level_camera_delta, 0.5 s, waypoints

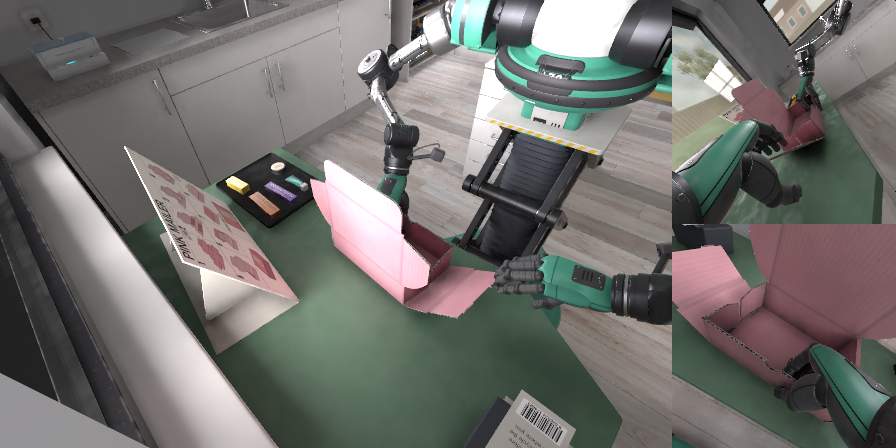R 105 623 588, 28 96 -8, -66 13 -74, 0, tips 16 41 124, 21 53 125, 2 51 124, -12 50 120, -28 50 109. L 279 541 344, -39 88 26, 73 47 -50, 59, tips 15 -10 124, 21 -84 126, 4 -84 125, -13 -85 122, -28 -87 110. Base. Camera 643, -6 71 70, 100 9 0

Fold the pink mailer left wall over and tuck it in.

R501509502502500500500t505541475i498478488m503489494r501497499l500500500 L515557484505493506501t500500500i500499500m501499500r500500500 B500500500
